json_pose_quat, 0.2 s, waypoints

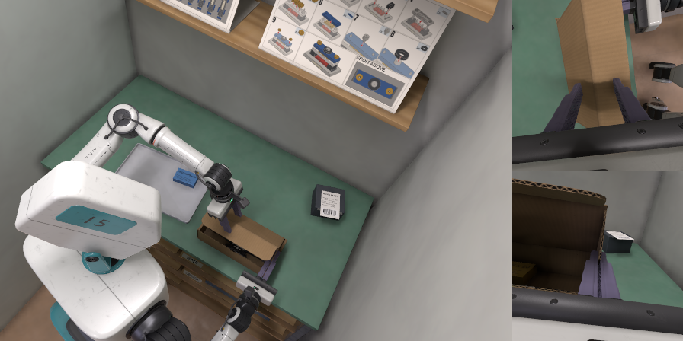R 510 -245 916, 97 24 -6, 24 -97 0, 2. L 448 -81 1023, 12 -22 -97, -97 -24 -7, 56. Base. Camera -1 -392 2179, 47 29 -83, 68 -72 14
{"right": {"position": [0.510, -0.245, 0.916], "rotation": [0.084, -0.722, -0.089, -0.681], "gripper": 0.002}, "left": {"position": [0.448, -0.081, 1.023], "rotation": [0.049, 0.780, -0.613, 0.118], "gripper": 0.056}, "base": [0.000, 0.000, 0.000]}

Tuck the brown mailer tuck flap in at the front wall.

{"right": {"position": [0.510, -0.245, 0.918], "rotation": [0.086, -0.727, -0.091, -0.676], "gripper": 0.000}, "left": {"position": [0.451, -0.079, 1.002], "rotation": [0.046, 0.794, -0.593, 0.128]}}
